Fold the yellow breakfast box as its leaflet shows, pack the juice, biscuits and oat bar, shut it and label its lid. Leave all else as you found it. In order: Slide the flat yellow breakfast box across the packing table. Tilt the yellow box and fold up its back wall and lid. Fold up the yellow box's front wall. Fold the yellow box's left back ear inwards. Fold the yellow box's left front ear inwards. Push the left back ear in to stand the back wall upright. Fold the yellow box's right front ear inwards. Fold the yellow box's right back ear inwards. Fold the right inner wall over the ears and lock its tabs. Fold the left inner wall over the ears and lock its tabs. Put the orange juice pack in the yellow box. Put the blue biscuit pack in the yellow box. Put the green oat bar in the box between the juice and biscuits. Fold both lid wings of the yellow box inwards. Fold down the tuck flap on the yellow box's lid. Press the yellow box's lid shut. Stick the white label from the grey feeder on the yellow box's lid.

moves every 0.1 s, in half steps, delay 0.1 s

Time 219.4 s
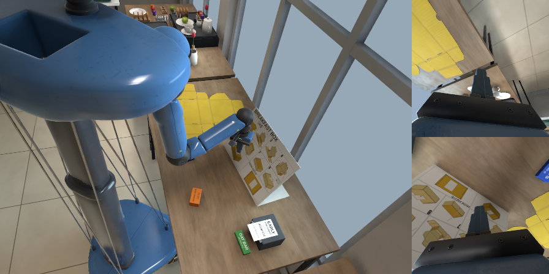C547 R566751460509600504409506542000e493715421 L426748606513595527411500545000e398699513

B501516488
B501522483
B502527479
B502532475
B503537471
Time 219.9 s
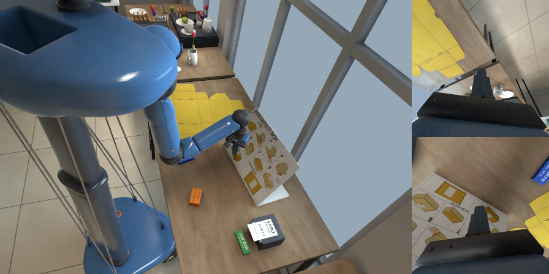C547 R559751457509600504412506546000e485715422 L428748610515595526413499550000e395699518

B503541467
R500500500 B503546463
B504550460
B504553458
B505556455
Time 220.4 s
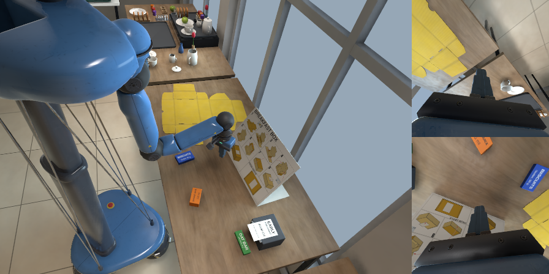C547 R543751451509600503419506558000e464715427 L432748620518595524421499561000e388699534

B505559453
B505562451
B505563450
B506563449
B506563449
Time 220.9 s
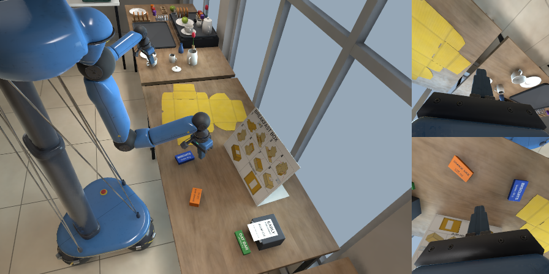C547 R517751447510600501431506572000e436715437 L440748633522595520434499575000e381699557

B506564449
B506564449
B505562450
B505560452
B505558454
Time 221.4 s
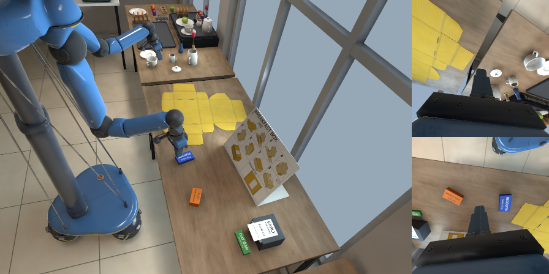C547 R491751448510600499446506584000e409715454 L452748646526595515450500586000e379699582

B504555456
B504552458
B504548462
B503544465
B502540468
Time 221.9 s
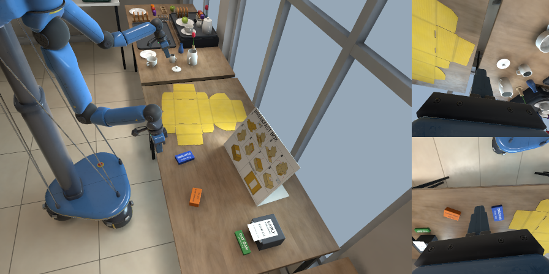C547 R469751453509600497461506592000e389715473 L464748654528595511465500594000e381699604

B502535472
B502530476
B502524481
B501518485
B500513490
